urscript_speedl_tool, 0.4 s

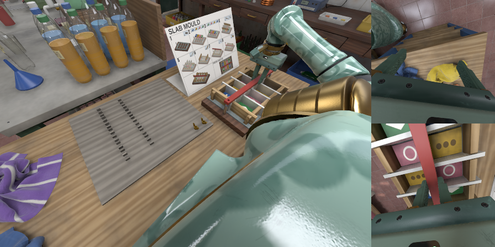R 314 376 513, 1 100 -1, -65 1 76, 21. L -474 297 -424, -1 100 1, -98 -1 -22, 110. Base. Head -48 54. Camera 1310, 0 81 59, 100 0 0

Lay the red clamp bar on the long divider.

speedl(in_tool([0.001, 0.002, 0.026, 0.00, 0.00, 0.00]), a=5) # right
rq_move(233) # right
speedl(in_tool([0.000, 0.000, 0.000, 0.00, 0.00, 0.00]), a=5) # left
rq_move(0) # left
set_base([0.000, 0.000, 0.000])
set_head([0.00, 0.00])
